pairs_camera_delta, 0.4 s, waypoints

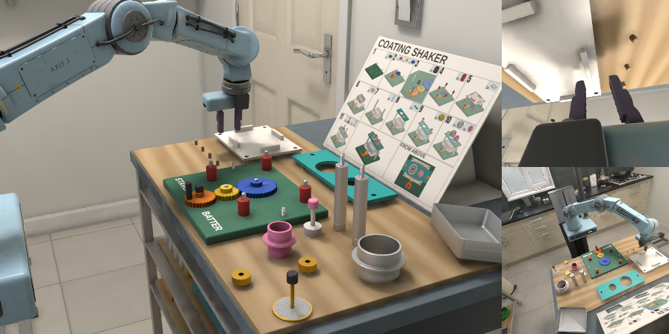R -38 -101 1390, -4 87 50, -92 17 -37, 32. Camera 1367, -2 -93 -38

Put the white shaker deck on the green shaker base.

position x=+5 y=+20 z=+4 rotation rx=+0.4 ry=+0.1 rz=-0.3 grip=-11
